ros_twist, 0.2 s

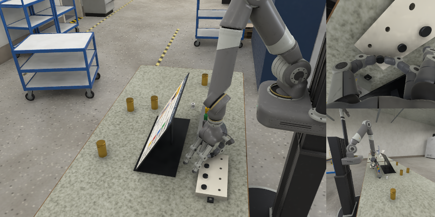R 321 236 29, 0 0 -100, 64 77 0, 17, tips 0 -23 157, 30 115 165, 0 18 159, -30 115 165. Base. Camera 232 1167 854, 26 -80 -54, -95 -30 -2

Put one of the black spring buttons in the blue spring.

twist: {linear: {x: 0.027, y: -0.055, z: 0.067}, angular: {x: 0.00, y: 0.00, z: 0.05}}
gripper: {position: 0.002}
thumb: {thumb_x: 0.000, thumb_y: 0.000, thumb_z: 0.000}
index: {index_x: 0.000, index_y: -0.025, index_z: 0.013}
middle: {middle_x: 0.000, middle_y: 0.000, middle_z: 0.000}
ring: {ring_x: 0.000, ring_y: -0.022, ring_z: 0.011}
cmd_vel: {linear: {x: 0.000, y: 0.000}, angular: {z: 0.00}}
